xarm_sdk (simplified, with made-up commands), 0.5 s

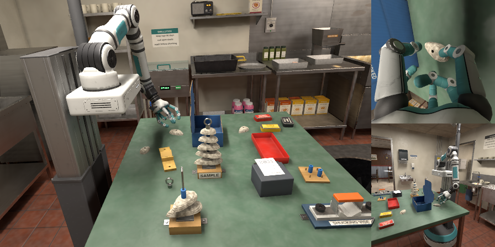R 276 380 60, 54 -35 -77, -20 83 -52, 53, tips 0 -49 146, 31 -10 146, -12 -17 93, -19 26 146, -47 -15 147. Base. Camera 420 -933 633, -4 91 -41, 100 2 -5
arm.set_servo_cartesian([276.4, 379.6, 59.8, -146.0, 22.3, -152.1])
arm.set_gripper_position(283)
arm.move_thumb(0.0, -49.3, 146.5)
arm.move_index(31.2, -10.0, 146.3)
arm.move_middle(-12.4, -16.7, 92.9)
arm.move_ring(-19.4, 26.5, 146.5)
arm.move_little(-46.6, -15.0, 146.7)
base.move(0.0, 0.0, 0.0)

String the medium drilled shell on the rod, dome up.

arm.set_servo_cartesian([293.6, 362.3, 38.9, -146.0, 22.3, -151.6])
arm.set_gripper_position(284)
arm.move_thumb(0.0, -49.4, 147.3)
arm.move_index(31.4, -10.2, 145.5)
arm.move_middle(-12.3, -16.1, 93.0)
arm.move_ring(-19.6, 26.7, 146.2)
arm.move_little(-47.0, -15.5, 147.1)
